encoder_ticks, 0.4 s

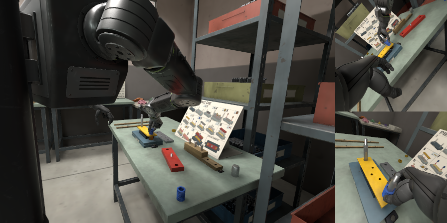R joints 67 -2 -101 70 34 -44 94, 524 184 92, -7 37 -93, 98 18 0, 24, tips 11 20 105, 20 56 106, 5 57 106, -8 36 47, -18 35 43. L joints 84 104 -120 122 90 -24 -27, 330 374 130, 0 -1 -100, -81 59 -1, 48, tips 12 -8 105, 20 -68 105, 5 -69 105, -8 -34 55, -18 -33 50. Torso joints 831. Base. Camera -130 -477 372, 76 63 -18, 64 -77 4
2811,2030,898,2841,2433,1542,3115,24,11,20,105,20,56,106,5,57,106,-8,36,47,-18,35,43,3009,3231,683,3441,3067,1770,1738,48,12,-8,105,20,-68,105,5,-69,105,-8,-34,55,-18,-33,50,831,0,0,2048

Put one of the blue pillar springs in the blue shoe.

2816,2053,900,2865,2434,1541,3113,36,13,12,105,20,65,106,5,66,106,-8,36,49,-18,35,44,2988,3110,632,3559,2669,1787,2212,35,13,-18,104,20,-62,105,5,-63,104,-8,-34,55,-17,-33,49,831,0,0,2048
